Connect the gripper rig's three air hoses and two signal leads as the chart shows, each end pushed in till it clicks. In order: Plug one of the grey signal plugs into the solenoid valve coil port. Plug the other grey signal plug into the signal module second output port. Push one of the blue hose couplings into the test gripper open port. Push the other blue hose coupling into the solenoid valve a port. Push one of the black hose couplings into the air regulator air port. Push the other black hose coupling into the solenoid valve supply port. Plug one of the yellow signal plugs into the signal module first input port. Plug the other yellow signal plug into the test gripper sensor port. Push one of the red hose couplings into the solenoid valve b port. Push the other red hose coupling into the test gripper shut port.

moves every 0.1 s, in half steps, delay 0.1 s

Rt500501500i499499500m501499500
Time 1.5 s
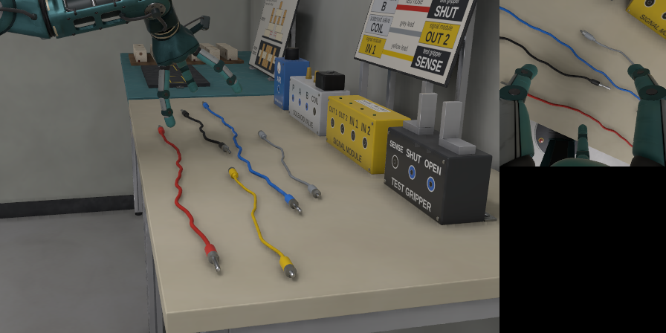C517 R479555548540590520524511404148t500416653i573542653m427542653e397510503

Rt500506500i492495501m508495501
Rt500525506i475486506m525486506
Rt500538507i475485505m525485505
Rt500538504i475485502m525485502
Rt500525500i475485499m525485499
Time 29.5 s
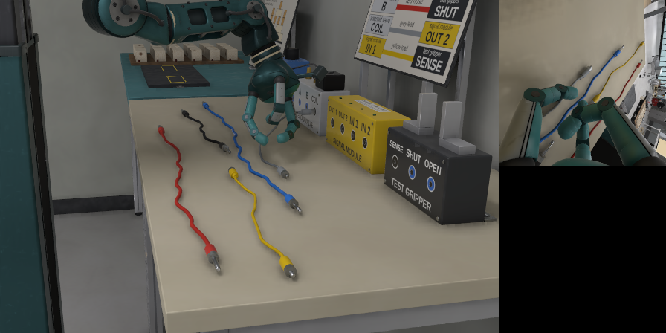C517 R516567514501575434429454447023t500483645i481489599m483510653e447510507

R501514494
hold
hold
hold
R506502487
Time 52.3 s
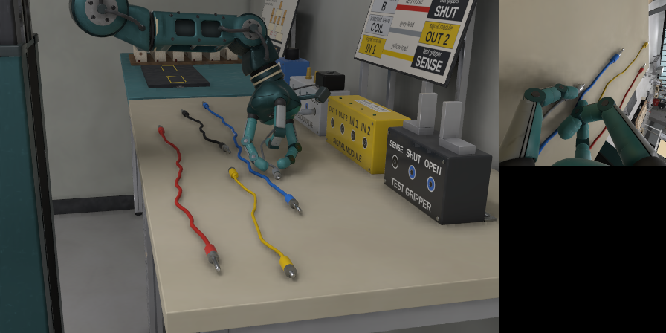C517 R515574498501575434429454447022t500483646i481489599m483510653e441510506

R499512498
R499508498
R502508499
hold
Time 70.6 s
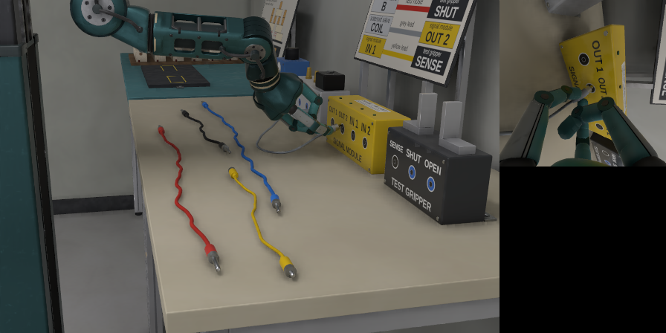C517 R542566537580557521556442441015t500489649i481489599m487507651e442510507

R519498507502502499500
R517498504
hold
R502500499
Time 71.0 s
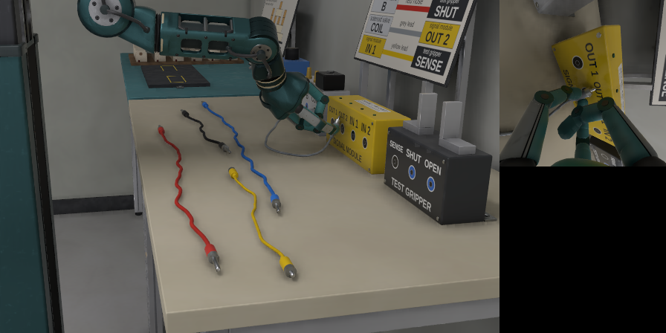C517 R545566538580556520555442440015t500489649i481489599m488507651e444510507

R491500497500498500500
R478500493497494499500
R473500491
R478498493500496500500
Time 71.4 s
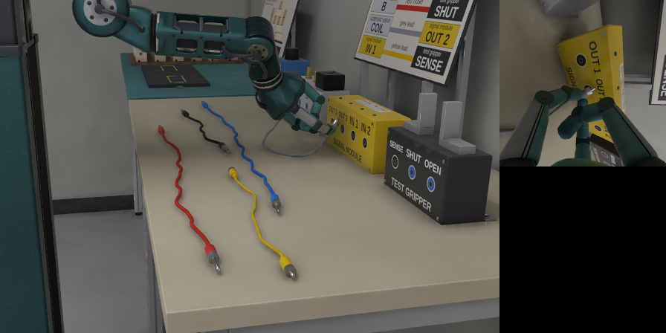C517 R542566537580556521557441442015t500490649i481489599m487507651e442510507

R488500496
hold
hold
hold
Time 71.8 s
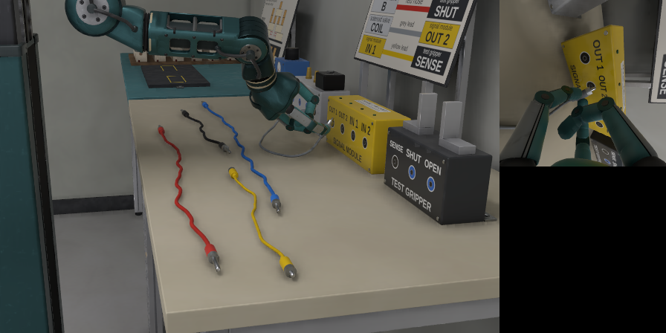C517 R540566536580556523557442442015t500490649i481489599m487507651e440509507

R509500503500504500500
R517502508500508500500
R517502508
R513500506501502502500
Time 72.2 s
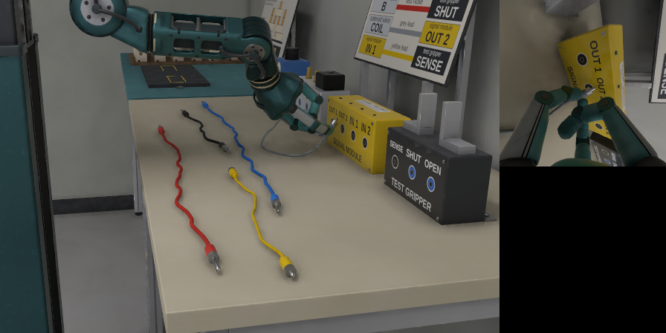C517 R542566537581556520555441441015t500490649i481489599m487507651e441510507

R514498503
R514500503
R513500501
R511500502
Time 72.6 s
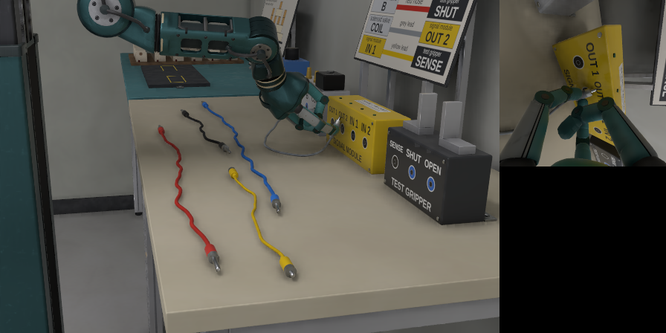C517 R545566538580557520555442440015t500490649i481489599m487507652e444510507

R511498502
R506498501
R492498498
R475498495
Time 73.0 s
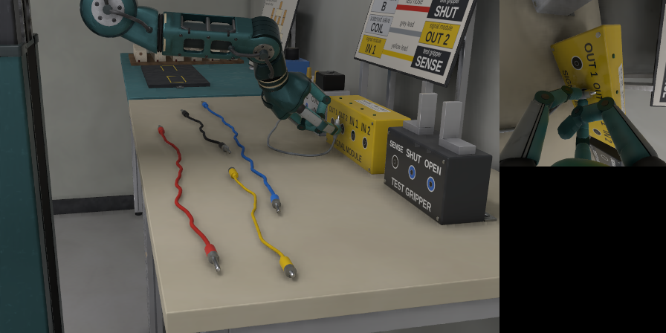C517 R545566538580556520555442440015t500490649i481489599m487507652e445510508

R471500492
R477500494
R487502499
R496502501
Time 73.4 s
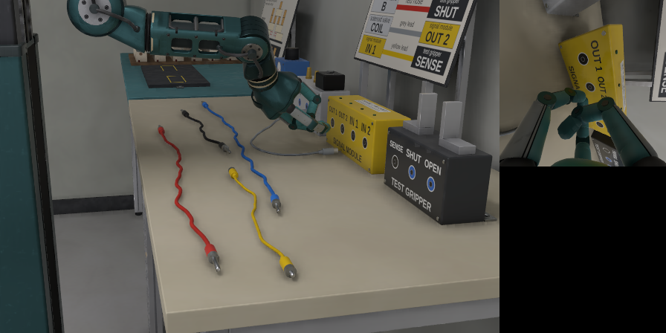C517 R540566537580556520555442440007t500496645i481489599m492505649e440509507

hold
hold
Rt500492501m493504502
hold
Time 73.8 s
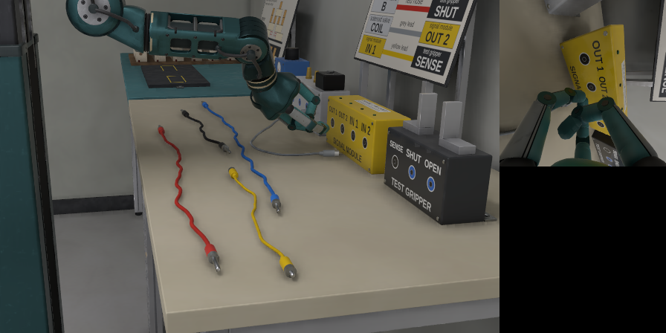C517 R540566537580556520555442440007t500496645i481489599m492505649e440509507

Rt500492501m492504502
Rt500492501m492505502
Rt500492500
Rt500493500
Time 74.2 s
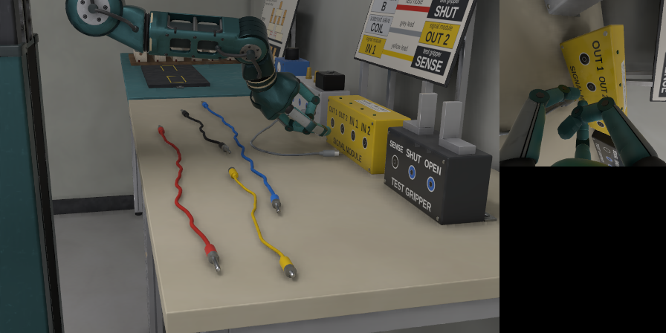C517 R540566537580556520555442440021t500485647i481489599m482510652e440509507

Rt500497499
Rt500500499
hold
hold
Rt500502500m503498500
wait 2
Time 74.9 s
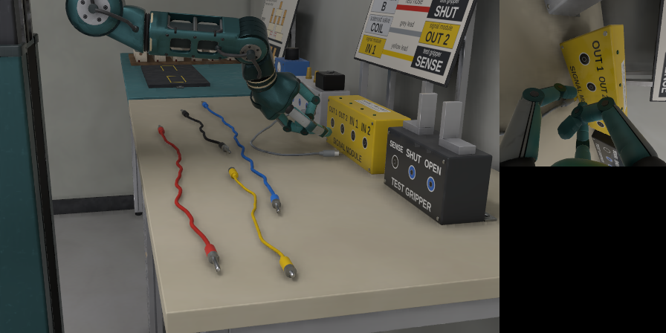C517 R540566537580556520555442440025t500481646i481489599m480511652e440509507

hold
hold
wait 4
R496484498501504502500
R491468497501510504500
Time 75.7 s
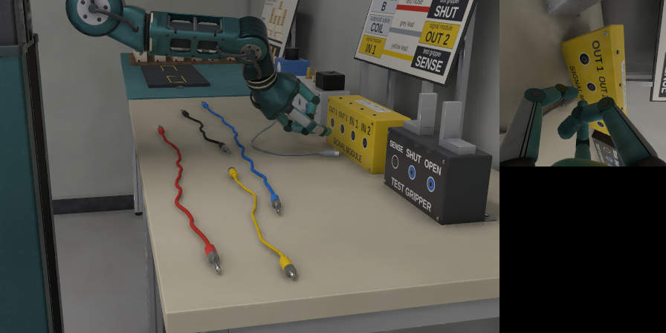C517 R540566537580556520555442440022t500483646i481489599m483510652e440509507

R485454495500516507500
R478448493501522509500
R475460490500526512500
R473484489500528514500
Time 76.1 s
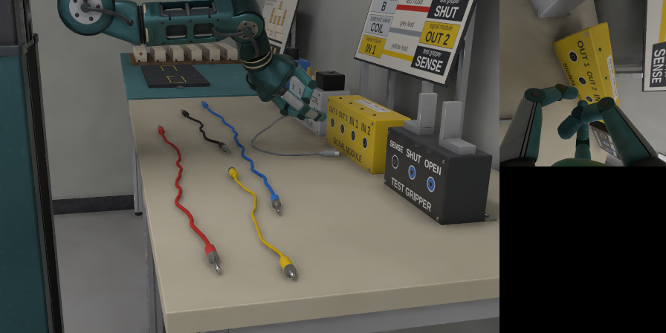C517 R537557536579560511551445434022t500483646i481489599m483510652e436509506

R473504489499530517500
R473522489500532519500
R482544490500530519500
R493560493500526519500
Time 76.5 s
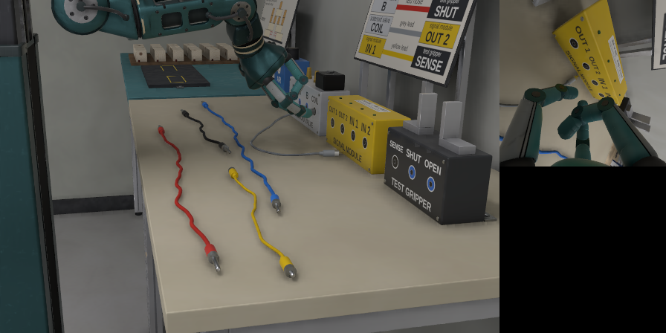C517 R531557533571570494541451423022t500483646i481489599m483510652e434509504

R505554497
R512538500
R511522498
R506510498
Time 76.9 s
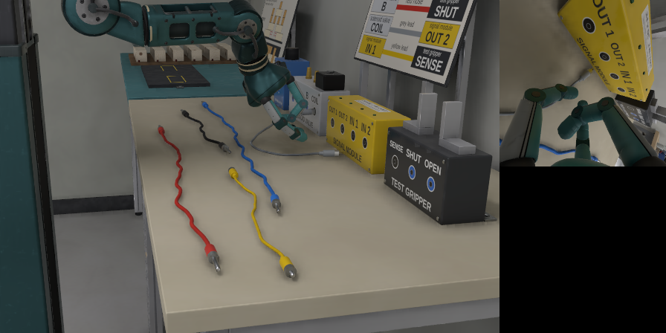C517 R531568531564575486536454419022t500483646i481489599m483510652e438509505

hold
hold
hold
R511506502502504499500
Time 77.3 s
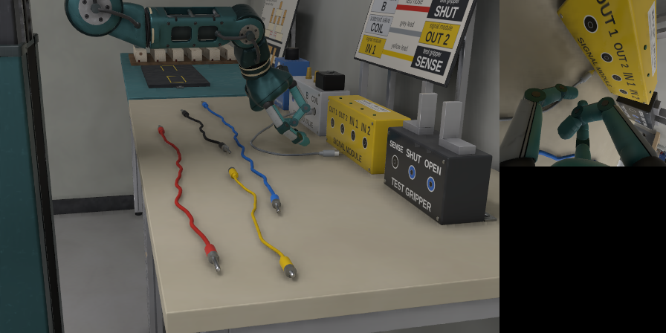C517 R532570531564575486536454419022t500483646i481489599m483510652e439509505

R522508505502508499500
R529510505499510498500
R531512504499510498500
R527518501500508500500
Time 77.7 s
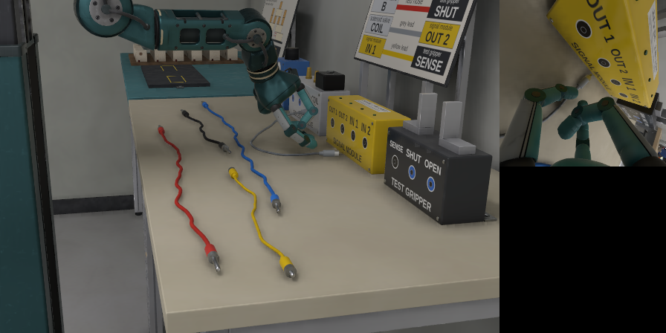C517 R537571532564575482531454417022t500483646i481489599m483510652e443510506

R519520500
R511518498
R502516499
R501510502
